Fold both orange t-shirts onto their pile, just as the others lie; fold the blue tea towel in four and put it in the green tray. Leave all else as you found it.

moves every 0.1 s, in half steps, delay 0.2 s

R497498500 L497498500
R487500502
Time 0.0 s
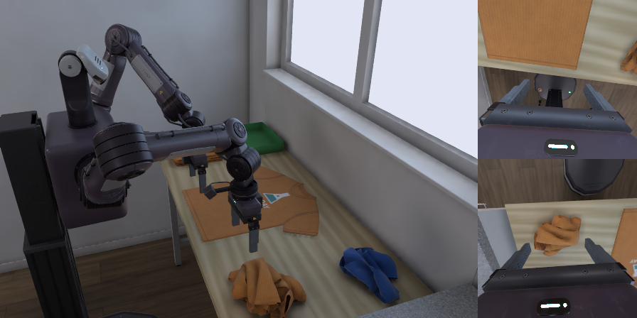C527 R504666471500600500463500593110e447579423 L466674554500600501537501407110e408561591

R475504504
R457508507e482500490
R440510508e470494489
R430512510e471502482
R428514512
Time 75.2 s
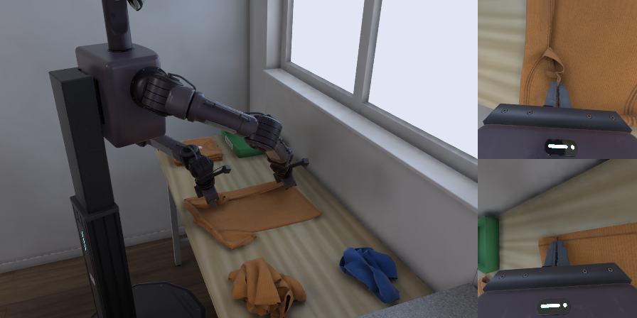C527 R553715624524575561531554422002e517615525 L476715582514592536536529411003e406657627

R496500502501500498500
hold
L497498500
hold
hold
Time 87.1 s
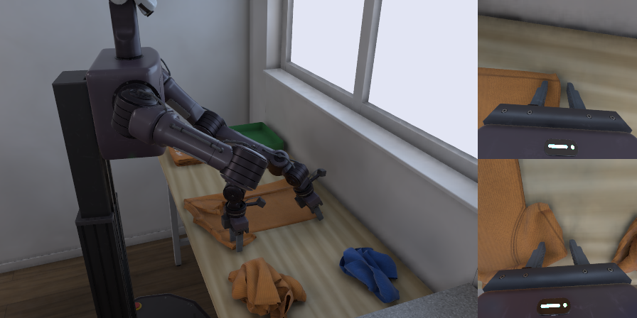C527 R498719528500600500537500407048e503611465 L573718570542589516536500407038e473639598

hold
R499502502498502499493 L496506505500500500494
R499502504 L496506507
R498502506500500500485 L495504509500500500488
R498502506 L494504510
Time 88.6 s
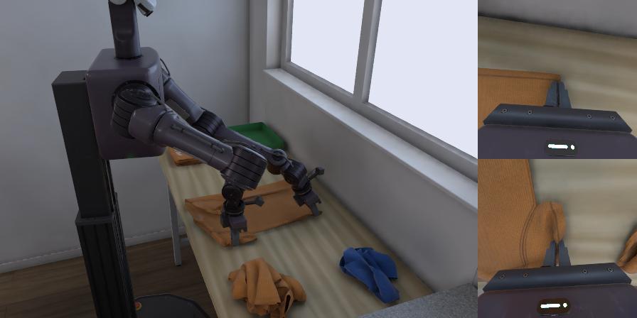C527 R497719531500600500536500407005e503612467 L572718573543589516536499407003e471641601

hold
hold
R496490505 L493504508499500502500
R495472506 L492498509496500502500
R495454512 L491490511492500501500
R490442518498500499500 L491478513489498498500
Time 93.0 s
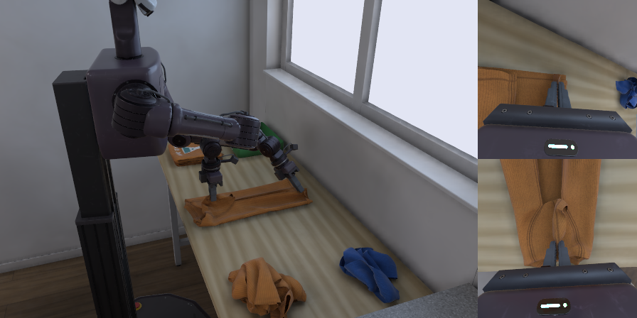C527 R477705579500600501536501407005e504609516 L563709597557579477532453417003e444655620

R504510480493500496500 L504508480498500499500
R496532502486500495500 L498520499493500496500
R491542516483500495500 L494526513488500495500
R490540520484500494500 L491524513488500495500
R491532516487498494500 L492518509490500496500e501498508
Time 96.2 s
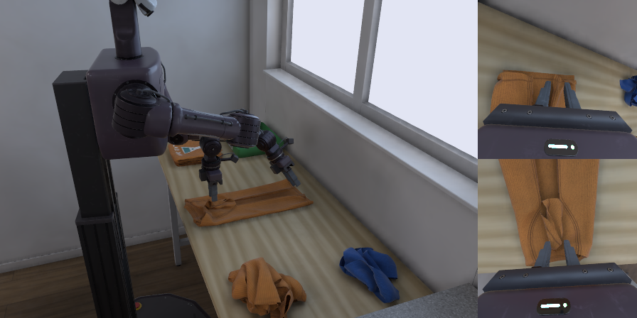C527 R476704581501600500532500405026e503609518 L557706607556580480529458414026e440655626

R521468470500520500500e520458475 L477468523529518504500
R525472463500520500500e519458469 L475468523529518504500
R530474457500520500500e519466458 L473470522527518505500
R532478454500520500500e517476451 L473474519527516505500
R527484460500516500500 L477480517523512504500
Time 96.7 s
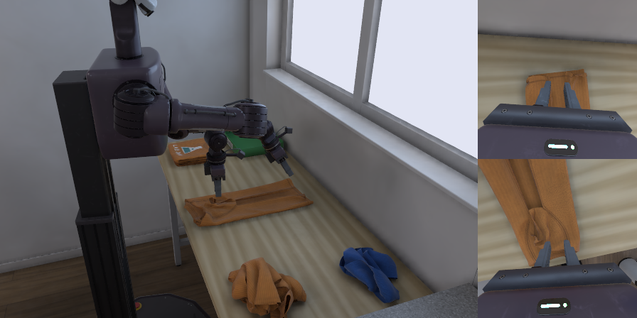C527 R482695573500600500513500401026e507599512 L551698615551586493515483403026e439652633

R519490469499512502500 L482486511516510503500
R510494482 L490492505
R502498494500502500500
hold
hold
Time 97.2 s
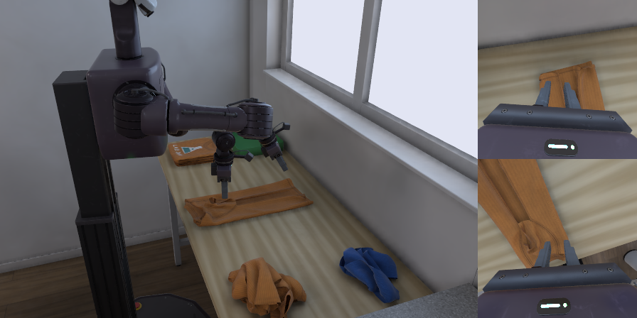C527 R488692566500600500502500400026e510596502 L547694618548588501506498400026e438650637

hold
hold
hold
L498498496
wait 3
B503502505
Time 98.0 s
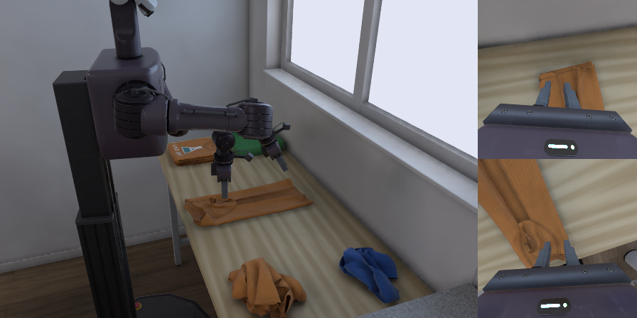C527 R488692566500600500502500400026e510596502 L547694618548588501506498400026e438650637

B510507519
B519514537
B526519550
B529521555
B527520551
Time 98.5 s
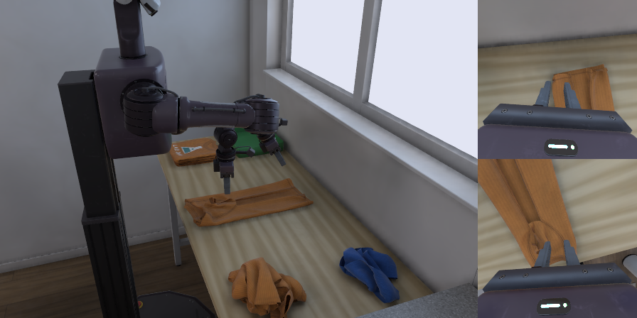C527 R492692579500600500512500401026e520596518 L545694637548588507516499401026e435650645

B520515539
B510507520
hold
L496492486503500500500
hold
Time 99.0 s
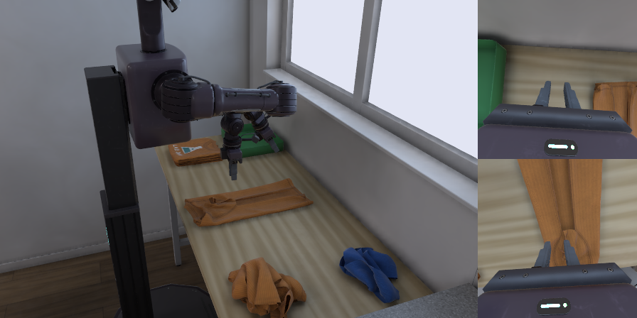C527 R494692598500600499523499403026e530596539 L541694661547588511528498404026e430651655

hold
hold
L499500504
hold
hold
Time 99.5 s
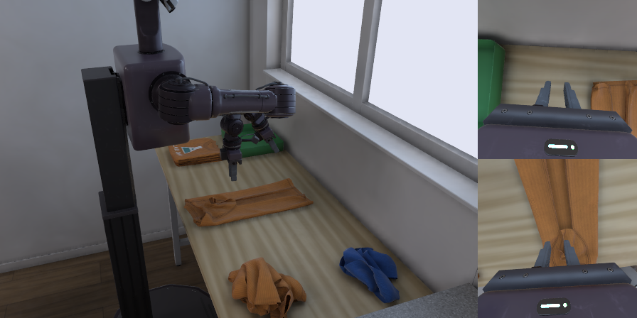C527 R495693597500600500523500403026e530596539 L541694661547588512528498404026e431650655

hold
R512500492500506500500 L499498492503506503500
R528500487500514500504 L501500487505514507504
R541500480500522500500 L504500480506522511500
R551500475500528500507 L507498471508526512507
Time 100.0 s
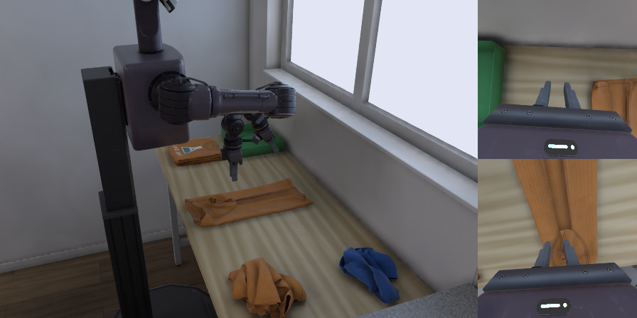C527 R497693595500600500518500402026e531596537 L541694659545588511523501403026e432650655

R558500474500530500500 L504500469509528514500
R557500475501530498500 L502502470509530514510
R555500479501530498500 L505502473508530515500
R556502482500528500505 L504504474508530515500
R554504484500530500500 L505504473509530514500
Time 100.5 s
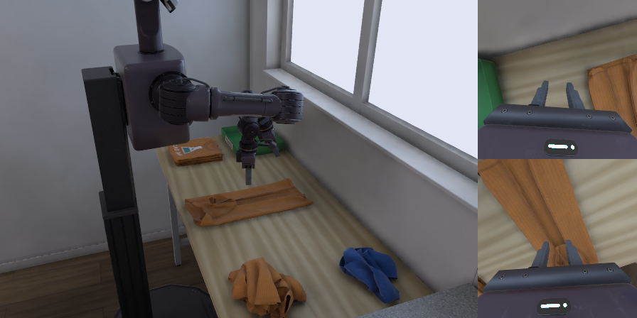C527 R511693590500600500493500400033e533595527 L542695653537592508498509400036e440649654

R553504485500530500503 L505504473509530514505
R553502488500530500500 L505504473508530515500
R555502492500530500503 L506506476508528515500
R554504497500530500500 L506506476509528514500
R551506500501530498500 L506506476509530514503
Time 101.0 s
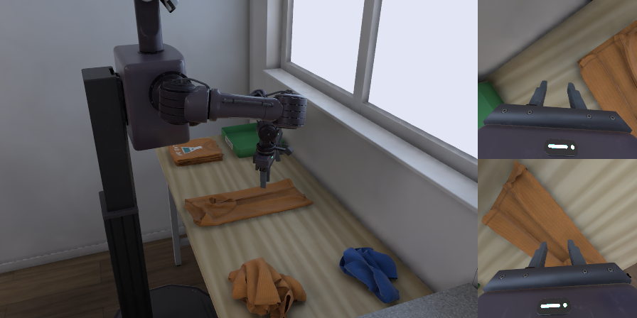C527 R527694587500600500465500406044e534596520 L544696646526596506468515406041e451646652

R550506501501530498500 L506506476505530512500
R550508504500530500500 L507508474502530513500
R550512507500532500500e497506519 L508512475501532511500
R550514507500532500500e496508523 L509512478499532510500
R552518508500532497500e495512527 L507514480499532510500
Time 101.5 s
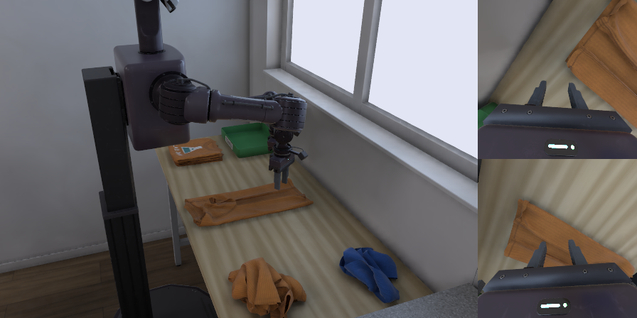C527 R541696587499600500440500420044e534598519 L547699639516599506441514421044e461641649

R550522510501532498500 L507516480499532510500
R550526510500532500500 L507518477499532510500
R552526511500532500500 L509520478501532508500
R550530512500532500500 L509522478499532510500
R548530513501532498500 L509520481499532510500
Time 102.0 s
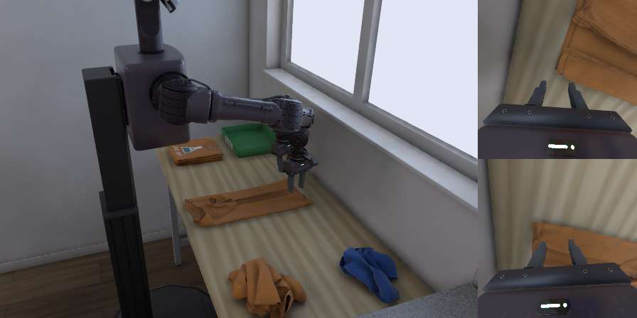C527 R556703590499600500418499443044e533601526 L550704633507600501418507443044e469635646

R538524512500526497500 L509516484499526507500
R526514510500518497500 L504510490500518506500
R510506504 L500504494
R501500498500502500500 L495500496
hold
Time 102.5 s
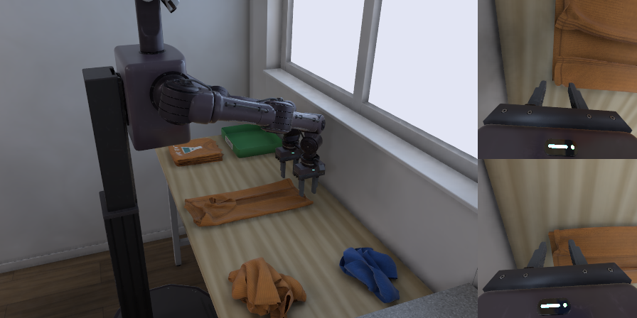C527 R567710594500600500407500463044e527608539 L553710630499600500407499464044e478628640

hold
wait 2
L494496500
R494498498 L493496502
hold
hold
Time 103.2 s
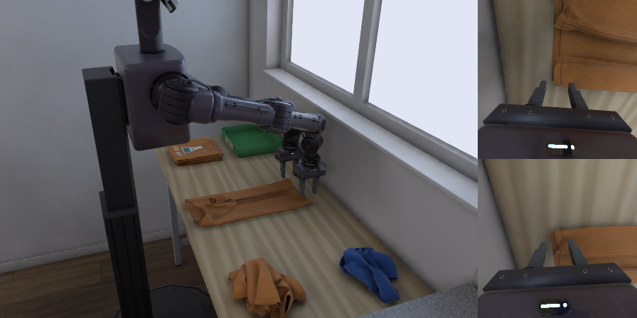C527 R567710594500600500407500463044e527608540 L552710630500600500407500463044e477629640

hold
R497506497 L497506497
R496514499 L498514496500502500500
R497518500501502498500 L500518497
R497516500 L500518497
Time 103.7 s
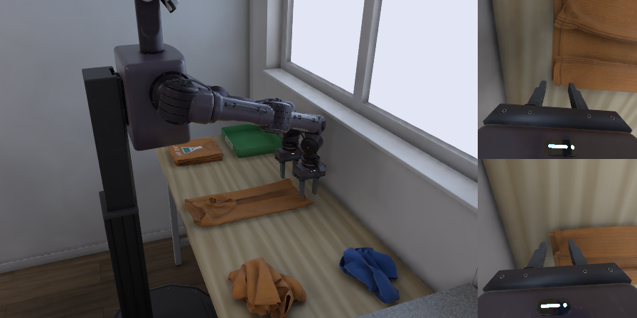C527 R567711594500600500407500463044e526609541 L552711630500600500407500464044e477629640

R497516500 L497518497
R497516500 L497516497
R496510499 L497508497
hold
hold
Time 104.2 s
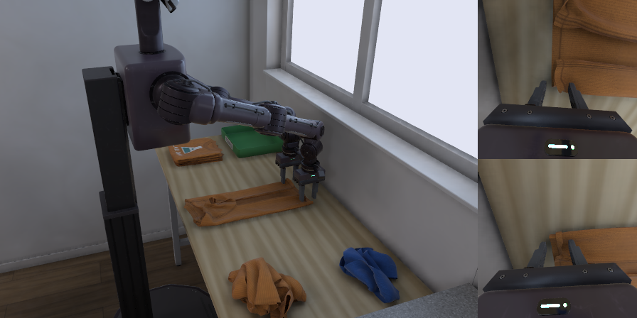C527 R568716595500600501407500464044e523612545 L553716629499600500407500464044e478629638

hold
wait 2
R493496496
R493494496
hold
hold
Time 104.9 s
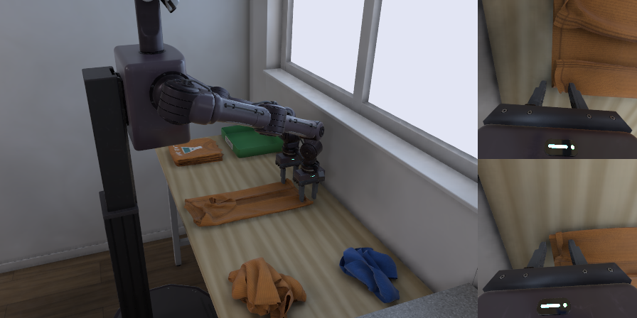C527 R567716595500600501407500464044e523612544 L553716629500600500407500464044e478629638

hold
R495502496 L496502499
R495510496 L496510499
R494514498 L496512499
R494508498 L496508499
R494504495 L496506499
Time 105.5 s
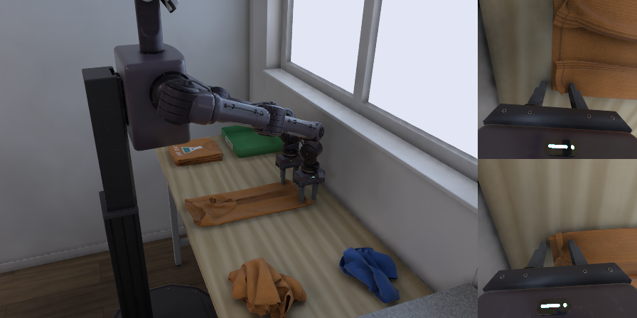C527 R567718595500600501407500464044e522613546 L553718629499600500407500464044e478629637

R494504495 L497504497
R495504496
R495504496
R493504496498500499494 L496502499500500497494
R491504495 L493502496
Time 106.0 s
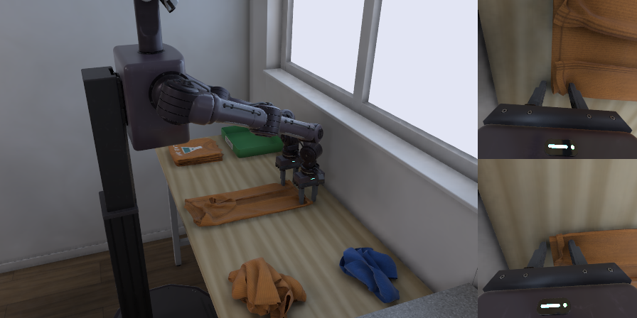C527 R567719595500600501407500464044e520614548 L553719629499600500407499464044e479628637

R490502494500500500488 L490504496500500500487
R487502494 L490504496
R488502492500500500482 L488502495500500500482
R491502492 L489502498
R491502495501500498493 L490504499500500500493
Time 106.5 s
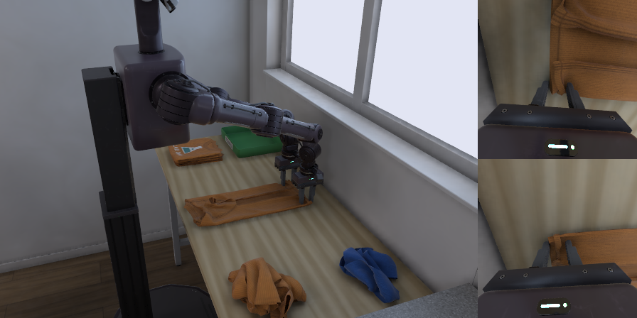C527 R566719594500600500407500464026e521614546 L552719629500600500407500464029e478629638

R490502494 L490504496
R490504494500500500494 L490504496501500498493
R490504494 L488504495
R490502494500500500495 L489504498500500500496
R490504494 L489504498
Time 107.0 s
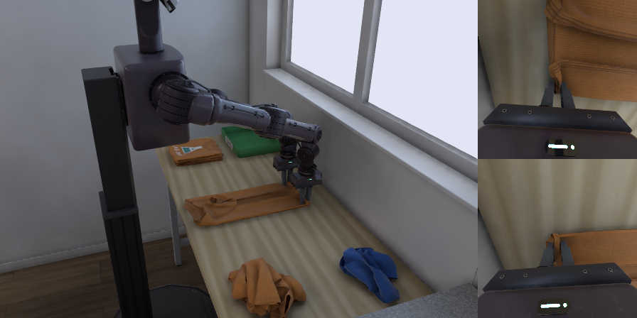C527 R564719594500600500407500464013e524613543 L550719628501600500407501464013e476631639

R491504495500500500495 L489504498500500500495
R490504494 L489504498
R491506495 L489504498
R491504495
R491504495500500500500
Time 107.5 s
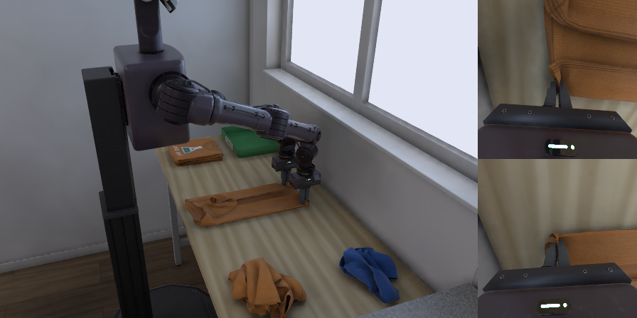C527 R563719593500600500407500464003e525613540 L549719628501600500407501464005e474633640

L493506499
hold
hold
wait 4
R494490495500500497500 L491490498
R490472494501500496500 L490472496503500497500
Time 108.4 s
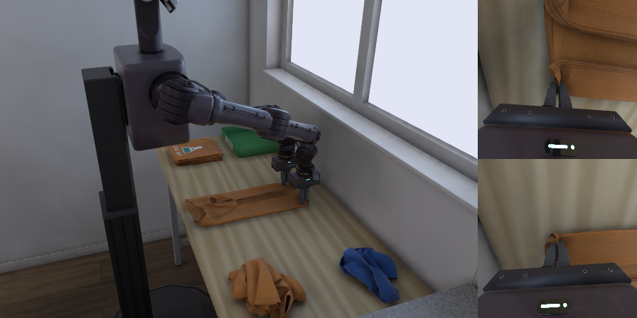C527 R563719593500600501407501464003e525613539 L549719628501600500407501464005e474633640

R487450494502500494500 L488450495504498493500
R484434494502498491500 L483436495504498493500
R483440493502498491500 L483442495504500493500
R484454494502500494500 L488452495504500493500e502482528
R486462495502500494500 L492456493504500493500e515446556
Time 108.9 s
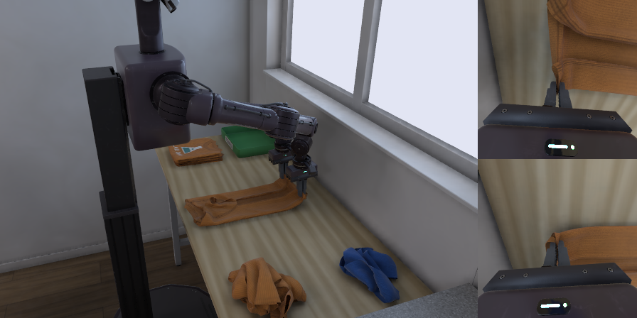C527 R560707592507600503407508463003e531607527 L546707627507600503407507464005e468637645

R483454495504500490500 L484452494502500491500e514430569
R475442492505500488500 L471444493502500491500e504430568
R467438489505500488500 L463438491504500490500e500436561
R462440488503500487500 L461438487505500488500e496442550
R459446486503500487500 L459444486505500488500e496446541
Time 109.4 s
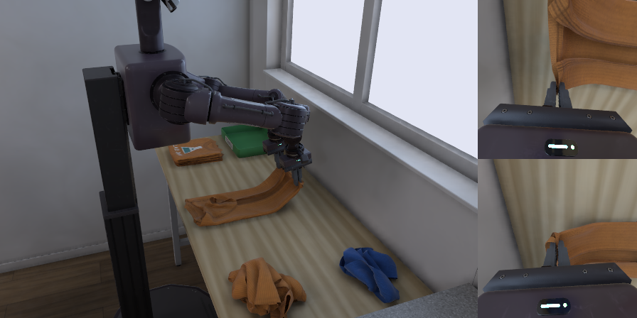C527 R555695590515599506408516464003e534602519 L542695625515599506408516464005e469625659

R458450484505500488500 L458448484505500488500e497442537
R454454483505500488500e504468480 L454452483505500488500e496446531
R448454483505500488500e505450491 L448454481504500490500e496446526
R451464483504500490500e503448500 L451462483502500491500e500452516
R461474487502500491500e502456507 L461472487504500493500e502458513
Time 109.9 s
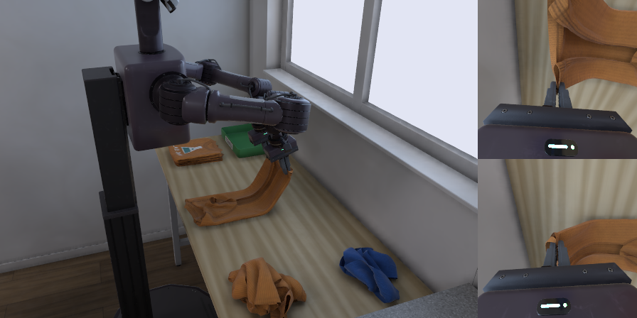C527 R542679586528595511411530465003e535592509 L528679621527596511411530465005e467606672

R475486492e501472508 L475484492e505476504
R490494496 L490494496501500498500e503490500
hold
hold
hold
